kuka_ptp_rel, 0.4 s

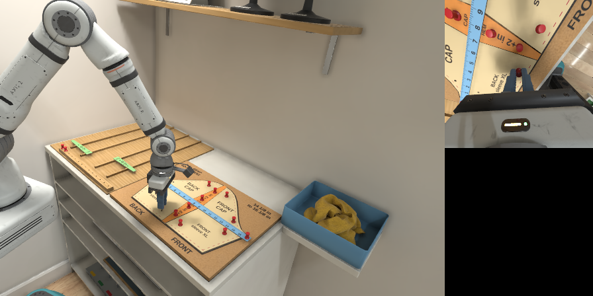R joints 56 33 119 0 28 23, 313 -381 50, 0 0 -100, -98 -18 0, 12. Torso joints 516. Base. Camera -355 -787 665, 85 28 -45, 36 -93 10

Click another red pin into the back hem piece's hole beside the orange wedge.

PTP_REL {A1 -0.01, A2 2.55, A3 -0.31, A4 -0.05, A5 -2.16, A6 0.06}
GRIP(0.0)
